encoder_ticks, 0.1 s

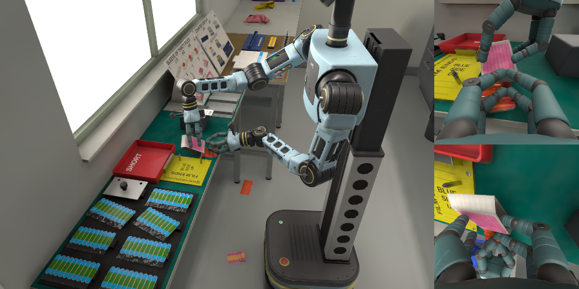R joints 52 1 -36 53 43 -99 117, 543 -52 848, -15 20 -97, 3 -98 -21, 50, tips 17 -68 129, 19 -2 121, -19 -5 121, -19 -62 131. L joints 2 3 -56 89 -70 -53 172, 484 -32 831, 97 -5 -25, -6 -100 0, 0, tips 19 6 130, 19 -7 130, -19 -6 130, -19 7 130. Torso joints 712. Base. Camera 335 1083 1675, 9 -79 -60, -100 -8 -3
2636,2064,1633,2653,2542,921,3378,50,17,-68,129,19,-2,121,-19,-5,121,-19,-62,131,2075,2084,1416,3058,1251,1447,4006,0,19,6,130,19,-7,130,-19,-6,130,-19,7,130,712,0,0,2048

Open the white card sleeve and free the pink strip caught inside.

2640,2061,1632,2645,2540,922,3378,34,19,-63,131,19,-11,116,-19,-5,122,-19,-63,131,2075,2084,1417,3051,1256,1450,4009,0,19,4,129,19,-3,129,-19,-4,129,-19,5,129,712,0,0,2048
